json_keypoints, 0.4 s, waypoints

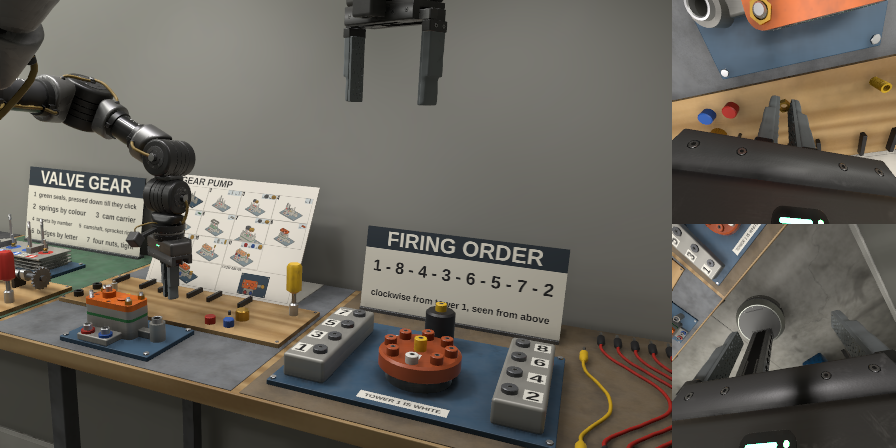R 500 -389 486, 0 0 -100, 0 -100 0, 110. L 504 266 58, 1 0 -100, -7 100 0, 12. Camera 36 -891 484, 60 77 -22, 79 -61 3
{"right": {"points": [499.7, -389.3, 606.1, 499.6, -324.2, 486.1, 499.5, -454.2, 486.0]}, "left": {"points": [503.5, 265.7, 178.2, 502.9, 282.3, 58.3, 505.3, 250.2, 58.1]}}

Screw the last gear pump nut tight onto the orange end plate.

{"right": {"points": [499.1, -389.3, 606.3, 499.2, -324.2, 486.3, 499.0, -454.2, 486.2]}, "left": {"points": [464.2, 271.8, 221.4, 457.9, 279.9, 101.5, 470.5, 264.4, 101.4]}}
